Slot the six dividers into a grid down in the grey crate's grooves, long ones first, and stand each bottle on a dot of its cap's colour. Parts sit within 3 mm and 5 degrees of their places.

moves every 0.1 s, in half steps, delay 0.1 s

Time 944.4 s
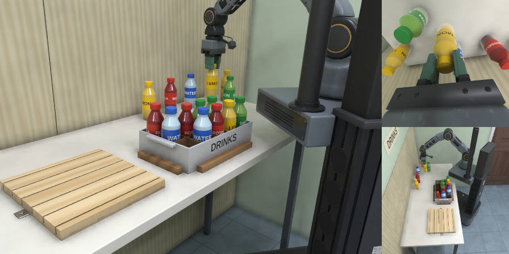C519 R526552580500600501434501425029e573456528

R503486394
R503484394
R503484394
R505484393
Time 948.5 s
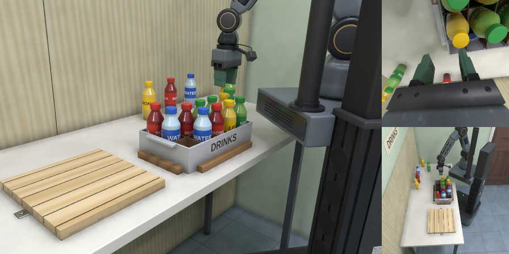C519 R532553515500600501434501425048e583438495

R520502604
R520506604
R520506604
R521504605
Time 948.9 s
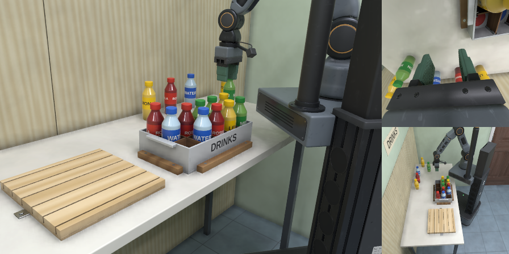C519 R536554536500600501434501425048e583440504

R520504604
R518504605
R520504604500500500500
R521504605
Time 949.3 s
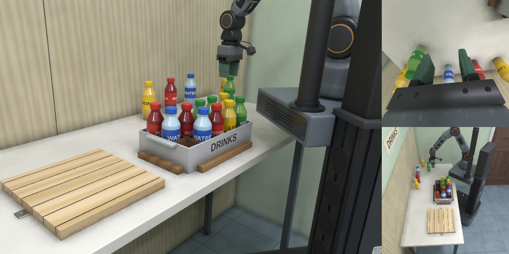C519 R540554558500600500434500425048e582443514

R521504605
R518506602
R518508596
R514512575
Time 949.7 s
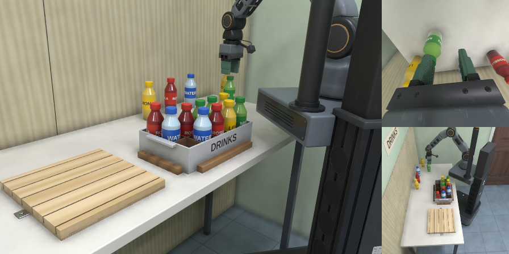C519 R544555580500600500434500425048e582450526

R511514551
R505510526
hold
hold
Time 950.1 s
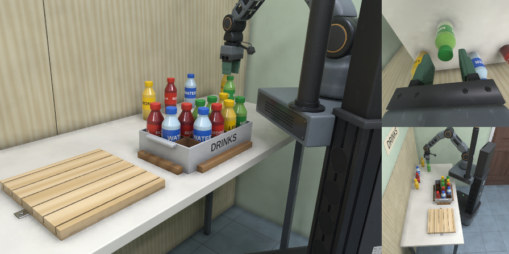C519 R546558590500600500434500425048e581455533

hold
hold
R500516500500500500494
R500532500
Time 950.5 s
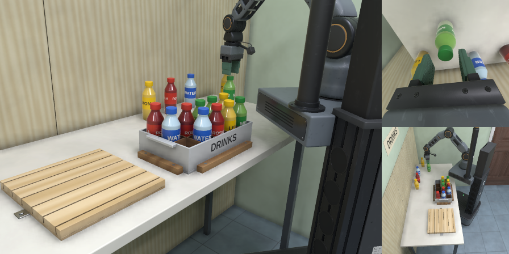C519 R546558590500600501434501425048e581455533

R499540501
R500534500
R500520500
hold
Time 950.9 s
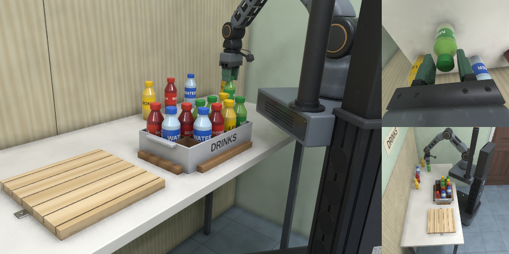C519 R546565590500600500434500425042e579458536

hold
R500498500500500500460
R500500500500500500460
R500500500500500500467
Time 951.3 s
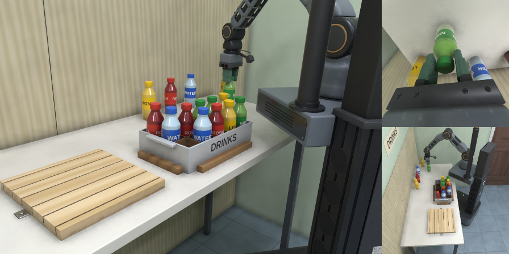C519 R546566590500600500434500425030e579459536

hold
R500498500
R500488500
R499474496
R492448483
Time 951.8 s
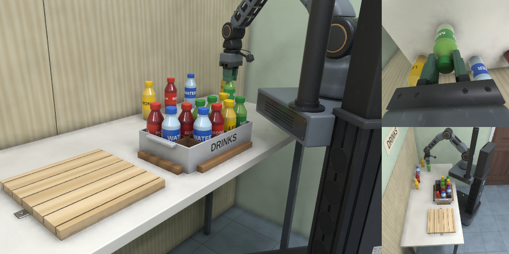C519 R546564590500600500434500425029e579458536

R484430466
R467436440
R457456419
R451474406
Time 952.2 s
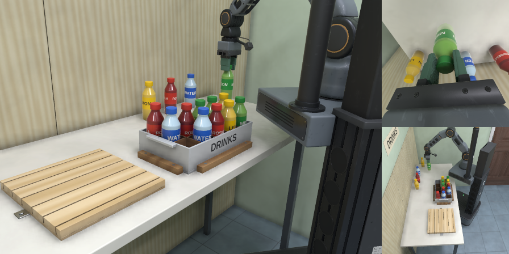C519 R541552580500600501434501425029e581451527

R449482402
R449486402
R449488402
R448488403
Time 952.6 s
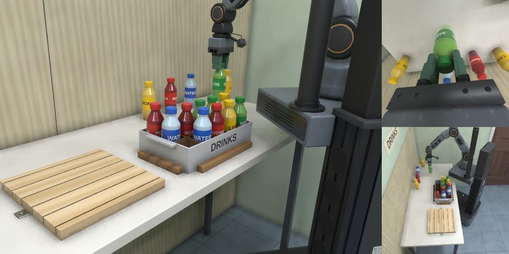C519 R530548559500600501434501425029e579445516

R448486403
R449486402
R449488402
R449488402
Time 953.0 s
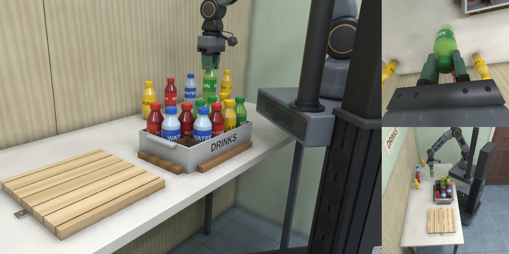C519 R519546539500600501434501425029e577443506

R448488403
R446486402
R448486400
R449488402
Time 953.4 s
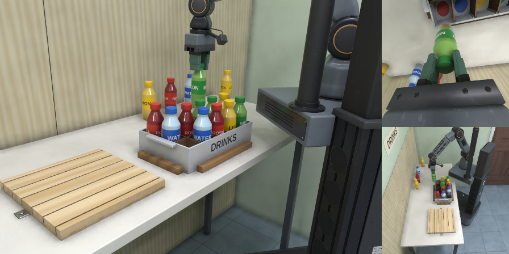C519 R508543518500600501434501425029e574443498

R448488403
R448486403
R448488403
R449494404
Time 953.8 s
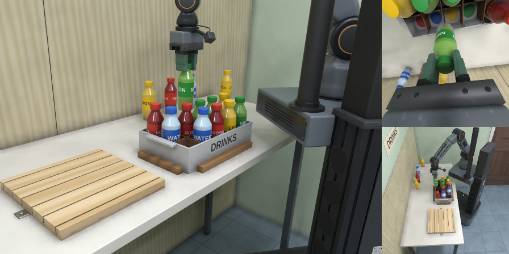C519 R498540497500600501434501425029e570444491

R452504410
R466518433
R481528463
R492520486
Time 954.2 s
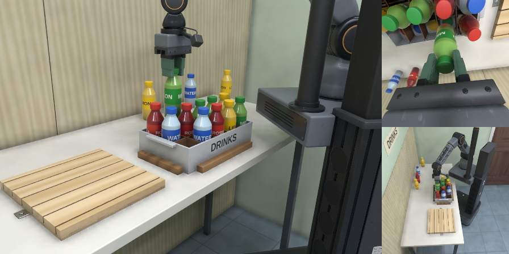C519 R489544480500600501434501425029e562450484

hold
hold
hold
R500514500
R500532500
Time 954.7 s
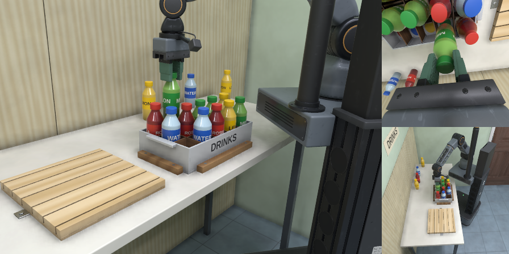C519 R489544479500600501434501425029e561450483

R500546500
R500554500
R501560501
R501560501
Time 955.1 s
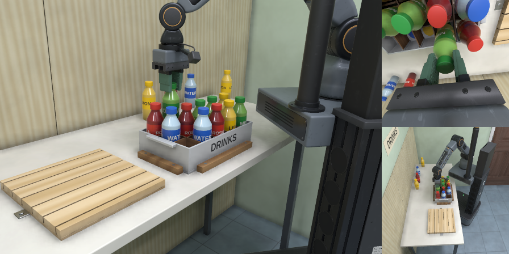C519 R488554479500600501434501425029e557454483

R500546500
R500530500500500500511
R500514500
hold
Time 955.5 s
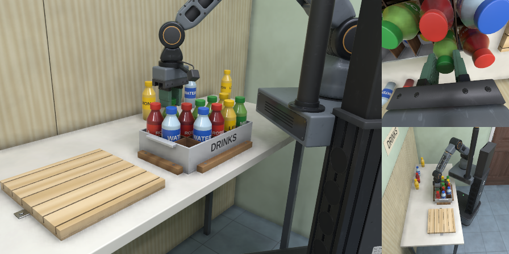C519 R488564479500600501434501425029e553458483

hold
hold
hold
R500468500500500500508
R500442503
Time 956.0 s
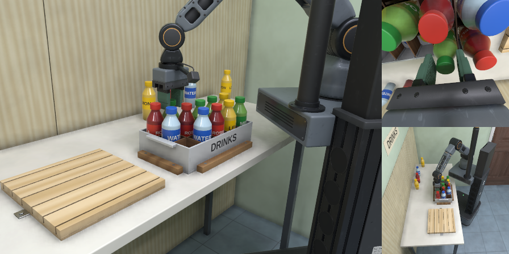C519 R488564479500600501434501425044e553458483

R494442525
R485464551
R473482579
R467494598
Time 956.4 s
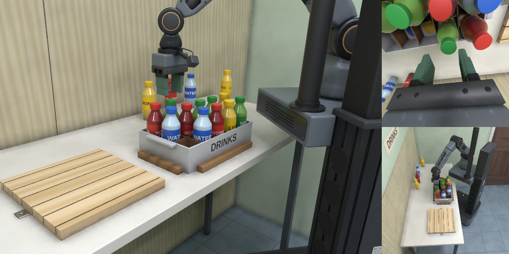C519 R487554484500600501434500425048e556455485

R464500607
R463504608
R464504607
R464506607
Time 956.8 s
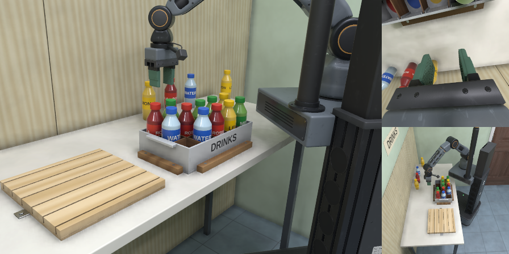C519 R479554506500600500434501425048e551460495

R466506608
R464504607
R464504607
R467508601
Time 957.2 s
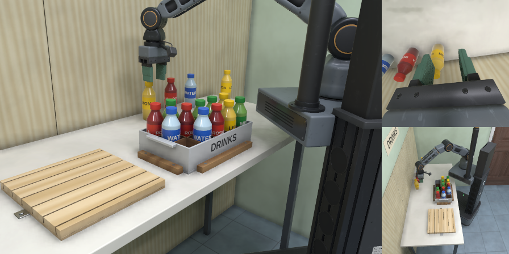C519 R472555529501600500434501425048e546471506

R475514580
R481514555501498501500
R490508527
hold
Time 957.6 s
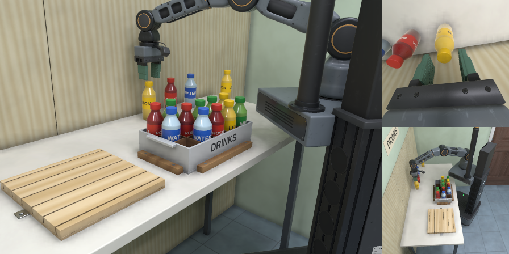C519 R466557546500600500435501424048e542486515

R500500500
hold
R500504500500500500494
R500516500
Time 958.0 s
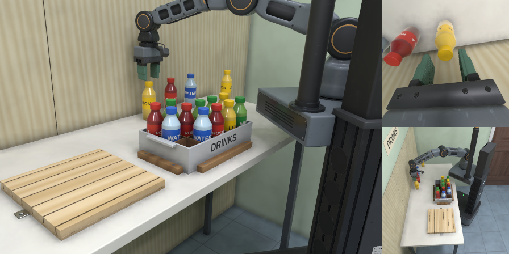C519 R465558548500600501435501424048e541487515

R500532500500502500500
R500538500
R500534500
R500520500
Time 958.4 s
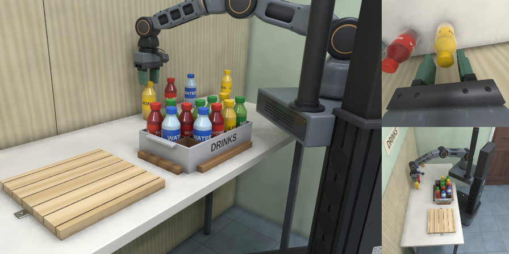C519 R465564548500600501434501425042e540491516

hold
hold
R500500500500500500460
R500500500500500500460
R500500500500500500460
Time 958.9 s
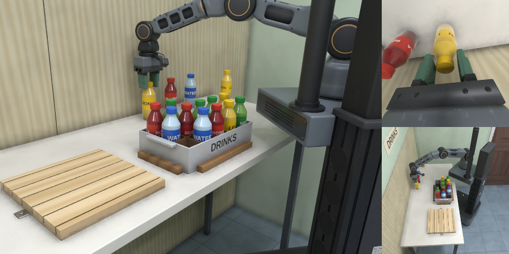C519 R465566548500600501434501425042e540491516

R500498500500500500462
hold
hold
hold
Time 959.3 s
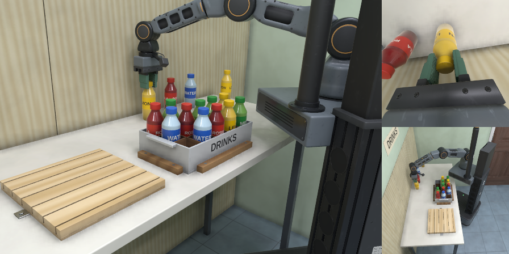C519 R465566548500600501434501425029e540492516

R501488499
R503474497
R512454480
R525444459
R538446436
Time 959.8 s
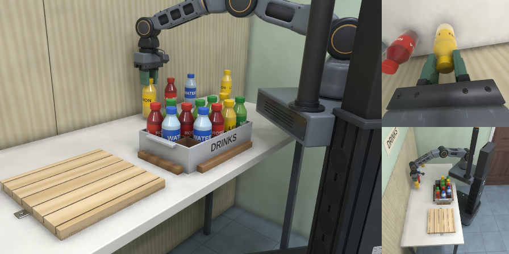C519 R466561546500600501434501425029e541486515

R547456419
R551468412
R552472407
R552474407
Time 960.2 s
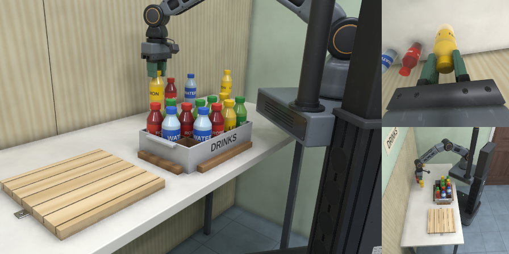C519 R475552530500600501434501425029e549466506

R552474407
R552476410
R552478410
R552480407
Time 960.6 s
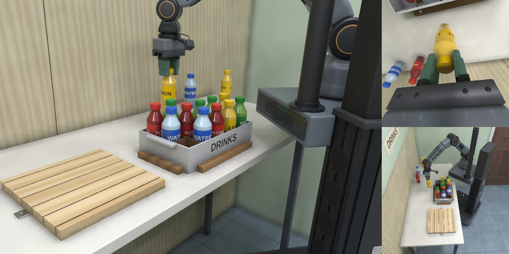C519 R487547511500600501434501425029e558453496

R549484413
R538494433
R525504457
R512506478
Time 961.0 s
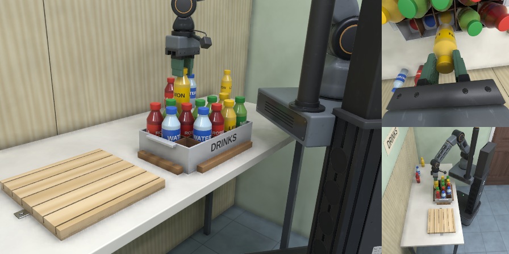C519 R497544493500600501434501425029e567446489

hold
hold
hold
R499514501
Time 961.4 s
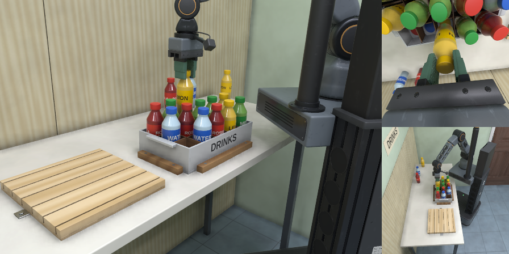C519 R498545490500600501434501425029e568446488

R500530500
R500546500
R500554500
R500560500
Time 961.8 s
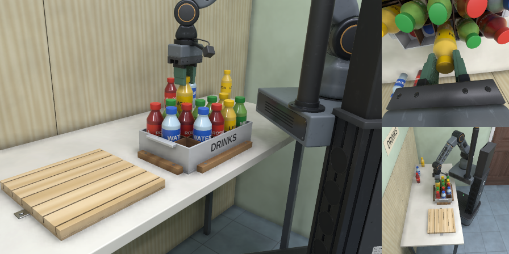C519 R498551490500600501434501425029e565448488

R501560501
R501544501
R500528500500500500511
R500512500
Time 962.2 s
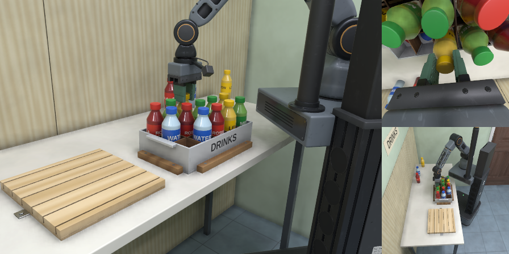C519 R498563491500600501434501425029e558453488

hold
R500502500
hold
hold
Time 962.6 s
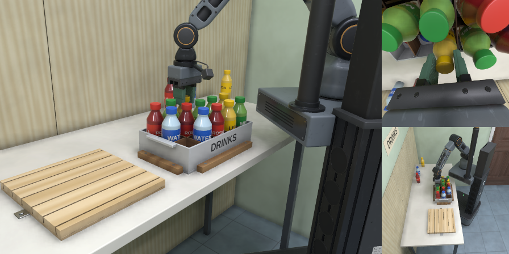C519 R498564491500600501434501425036e557453488

hold
hold
R500470500500500500508
R501442504
R504442524
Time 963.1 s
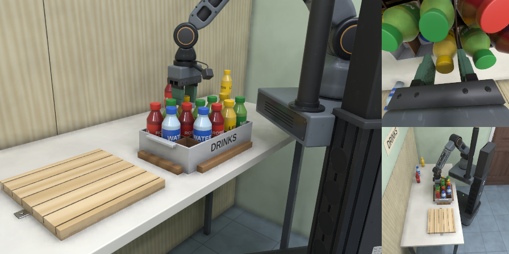C519 R498562490500600501434501425048e559453488

R505464548500500500500
R504482579
R507492599
R507498608
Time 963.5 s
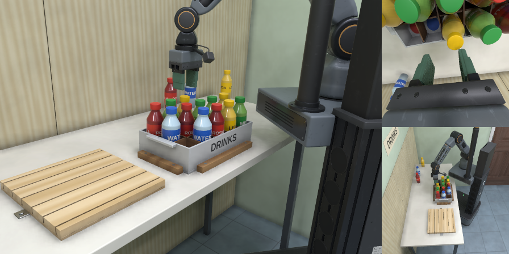C519 R499553503500600501434500425048e564449495

R507502608
R508504609
R508504609
R508504609
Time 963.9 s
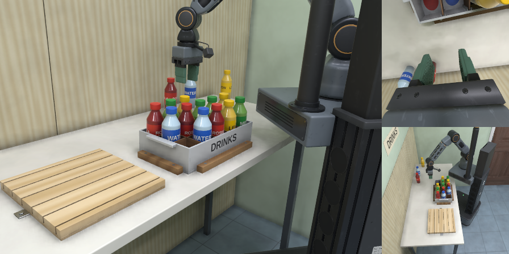C519 R500554523500600500434500425048e563450502

R507504608
R508502609
R507504610
R508504609
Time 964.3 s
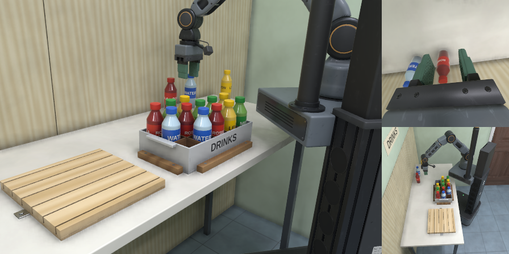C519 R502554547500600500434500425048e562455513

R507504608
R507502608
R507502608
R508504606
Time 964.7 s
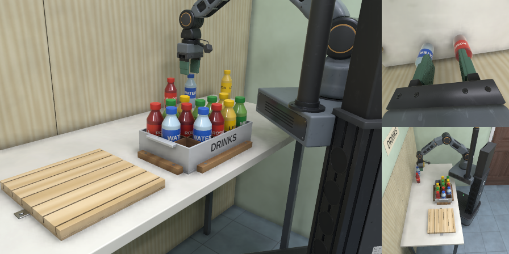C519 R503555570500600500434500425048e561463524

R508508603
R506512581
R503514555
R501508527
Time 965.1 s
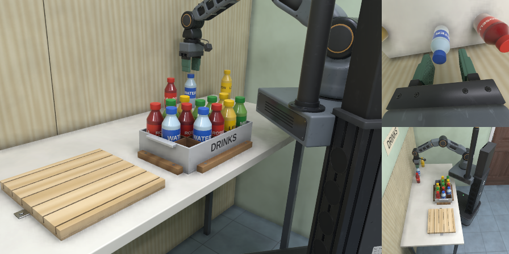C519 R505557591500600500434500425048e561475535

hold
hold
hold
R499518499500500500494
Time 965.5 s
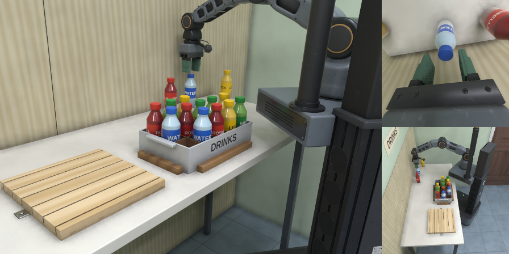C519 R505558594500600501434501425048e560478537

R499534499
R500540500
R500532500
R500520500
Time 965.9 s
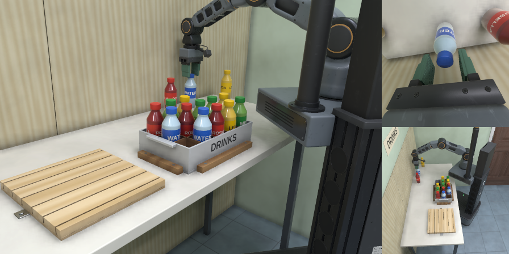C519 R505563594500600500434501425047e559480538

hold
hold
R501498501500500500460
R501500501500500500460
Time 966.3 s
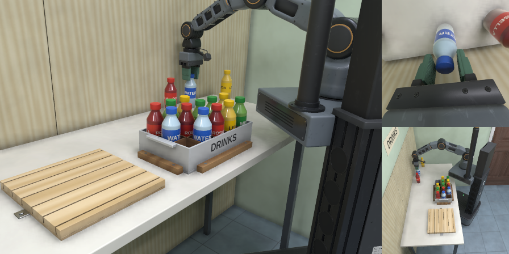C519 R505566594500600501434501425042e559482538

R500500500500500500467
hold
R501498499
R501488499
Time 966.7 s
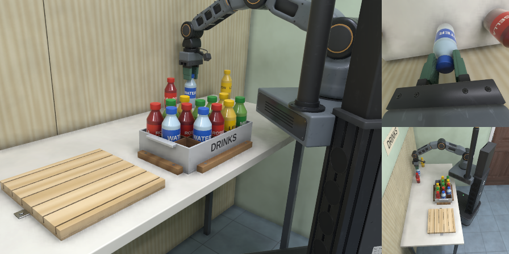C519 R505566594500600501434501425029e559482538

R501474496
R500456477
R501446452
R503450422
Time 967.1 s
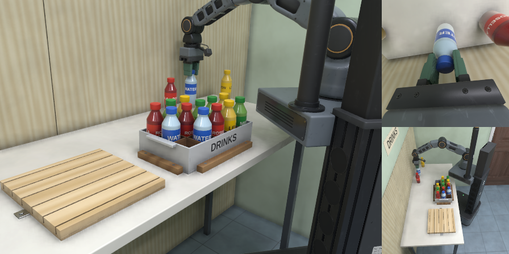C519 R505558589500600501434501425029e561474535

R503464402
R505476393
R505480390
R505480390
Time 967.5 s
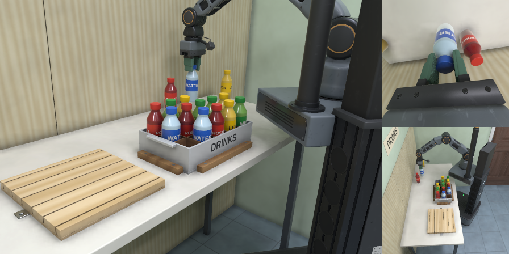C519 R506553570500600501434501425029e563462525

R505480390
R503482391
R503482388
R505482390
